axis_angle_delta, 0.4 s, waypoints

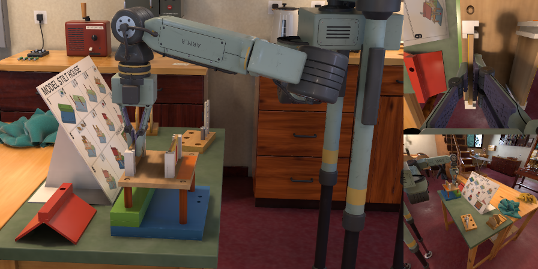R 612 259 153, 1 -1 -100, -100 9 -1, 5. Base. Camera 485 1316 510, -1 -95 -30, -100 1 1

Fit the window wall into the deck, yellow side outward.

position: 0.0 0.0 -0.1; rotation: 0.99 -0.08 0.10 0.1; gripper: 1.7
base: 0.0 0.0 0.0
